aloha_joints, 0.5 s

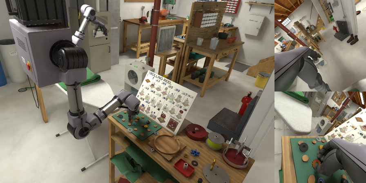R joints -8 4 117 27 -80 -36, 399 -217 25, -2 2 -100, 77 64 -1, 21, tips 15 29 124, 22 65 125, 5 65 125, -11 40 66, -27 38 59. L joints 53 27 97 28 -112 3, 592 425 415, 0 0 -100, -100 0 0, 96, tips 15 12 123, 26 -105 124, 5 -106 125, -16 -106 122, -40 -102 103. Torso joints 803. Base. Camera -266 -915 805, 61 60 -51, 73 -68 7
[0.924, 0.474, 1.689, 0.493, -1.953, 0.058, 1.00, 0.015, 0.012, 0.123, 0.026, -0.105, 0.124, 0.005, -0.106, 0.125, -0.016, -0.106, 0.122, -0.040, -0.102, 0.103, -0.144, 0.078, 2.041, 0.479, -1.393, -0.620, 0.22, 0.015, 0.029, 0.124, 0.022, 0.065, 0.125, 0.005, 0.065, 0.125, -0.011, 0.040, 0.066, -0.027, 0.038, 0.059, 0.803, 0.000, 0.000, 0.000]

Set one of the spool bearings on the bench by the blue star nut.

[0.924, 0.474, 1.689, 0.493, -1.953, 0.058, 1.00, 0.015, 0.012, 0.123, 0.026, -0.105, 0.124, 0.005, -0.106, 0.125, -0.016, -0.106, 0.122, -0.040, -0.102, 0.103, -0.133, 0.085, 2.100, 0.481, -1.454, -0.585, 0.22, 0.015, 0.028, 0.125, 0.022, 0.067, 0.126, 0.005, 0.064, 0.124, -0.011, 0.040, 0.066, -0.027, 0.037, 0.059, 0.803, 0.000, 0.000, 0.000]
